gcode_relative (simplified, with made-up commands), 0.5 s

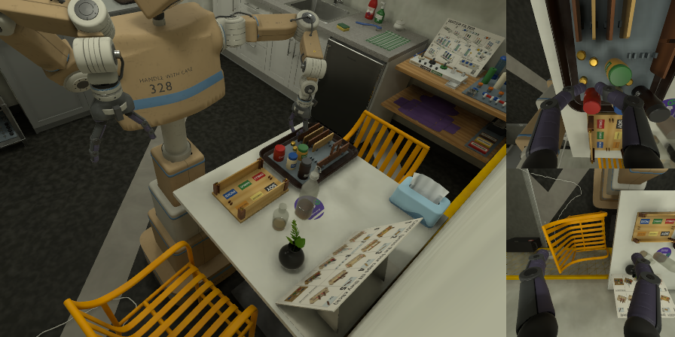R 337 -277 1406, 0 0 -100, 0 100 0, 126, tips 0 -74 146, 0 74 147. L 276 451 1077, -3 -3 -100, 100 5 -3, 13, tips 0 15 146, 0 -14 146. Base. Camera 971 -417 1947, -51 47 -72, 62 78 6

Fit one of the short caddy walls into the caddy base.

T1 G91 G1 X0.0 Y0.4 Z0.1
T2 G91 G1 X-0.4 Y108.0 Z-13.1 A1.0 B-1.0 C0.1 S12.6
